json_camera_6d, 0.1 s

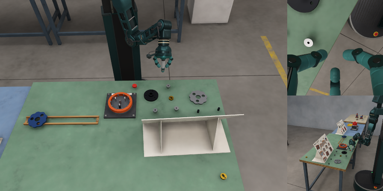R 113 -168 1359, 4 64 77, 6 -77 64, 32, tips 0 -24 153, 21 12 152, -22 12 153. Base. Camera 1859, -4 -64 -77
{"arm": {"position": [0.113, -0.168, 1.359], "rotation": [-0.998, -0.022, 0.066, 0.059, -0.770, 0.635], "gripper": 0.032, "thumb": [0.000, -0.024, 0.153], "index": [0.021, 0.012, 0.152], "middle": [-0.022, 0.012, 0.153]}, "base": [0.000, 0.000, 0.000]}

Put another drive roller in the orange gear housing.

{"arm": {"position": [0.114, -0.167, 1.360], "rotation": [-0.998, -0.022, 0.066, 0.059, -0.771, 0.634], "gripper": 0.033, "thumb": [0.000, -0.024, 0.153], "index": [0.021, 0.012, 0.153], "middle": [-0.022, 0.012, 0.153]}, "base": [0.028, 0.001, 0.112]}
